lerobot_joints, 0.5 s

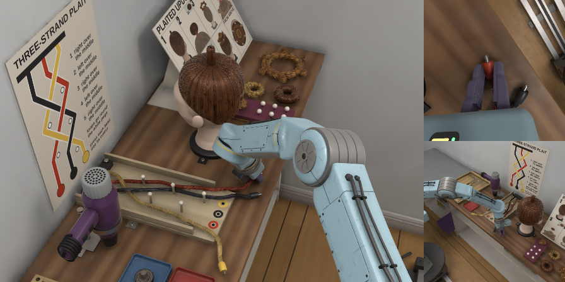R joints 61 69 23 67 -79 62 -91, 445 -568 17, -20 -39 -90, -89 45 1, 14. Torso joints 507. Camera 213 360 1056, 26 -67 -69, -94 -35 -1
{"j1.pos": 60.6, "j2.pos": 69.0, "j3.pos": 23.5, "j4.pos": 66.5, "j5.pos": -79.1, "j6.pos": 62.0, "j7.pos": -91.3, "grip.pos": 20, "t1.pos": 507.5}

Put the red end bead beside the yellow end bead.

{"j1.pos": 63.6, "j2.pos": 59.4, "j3.pos": 28.2, "j4.pos": 77.3, "j5.pos": -73.0, "j6.pos": 58.4, "j7.pos": -77.4, "grip.pos": 12, "t1.pos": 507.5}
